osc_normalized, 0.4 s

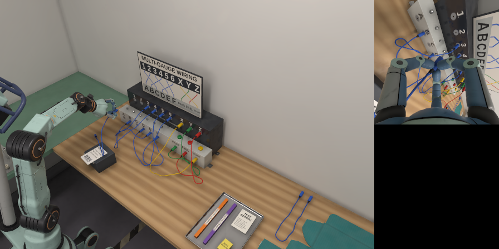R 557 144 208, 75 -3 -66, 41 -76 50, 9, tips 0 -14 132, 9 5 132, -12 7 132. Base. Camera -169 -971 1186, 58 49 -65, 63 -78 -3

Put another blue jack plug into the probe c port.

[0.235, -0.003, -0.544, -0.067, 0.131, -0.138, 1.00, 0.000, 0.003, -0.002, -0.007, -0.007, -0.008, 0.007, -0.002, 0.000, 0.000, 0.000, 0.000]
